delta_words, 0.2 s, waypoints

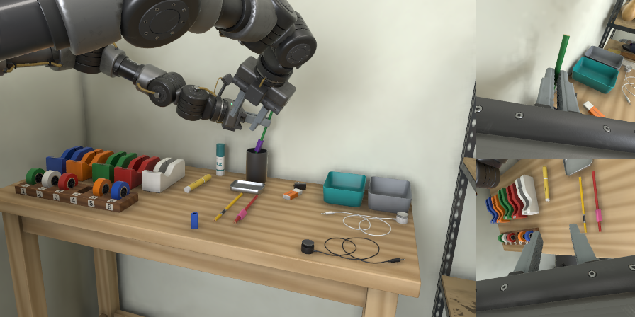R 19 165 853, -35 77 54, 81 53 -24, 40. L 80 228 1117, 95 26 19, 16 14 -98, 6. Camera 404, 1 29 96, 100 -2 0

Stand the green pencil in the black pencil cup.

R right 0 L left 1 down 32 tipaway 0 close 6
